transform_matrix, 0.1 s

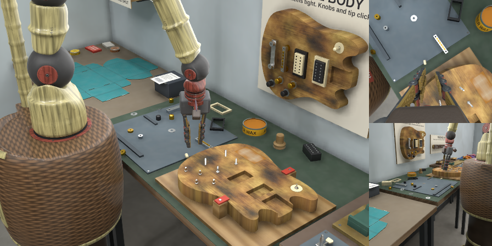R 433 -92 924, 8 20 -98, 93 -37 0, 26. Base. Camera -165 -1270 1695, 38 79 -47, 90 -44 -2
matrix: 0.360 0.930 0.076 0.433 0.909 -0.368 0.196 -0.092 0.210 -0.002 -0.978 0.924; gripper: 0.026
base: 0.000 0.000 0.000

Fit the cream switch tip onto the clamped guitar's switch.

matrix: 0.256 0.965 0.047 0.424 0.951 -0.261 0.167 -0.069 0.174 0.002 -0.985 0.895
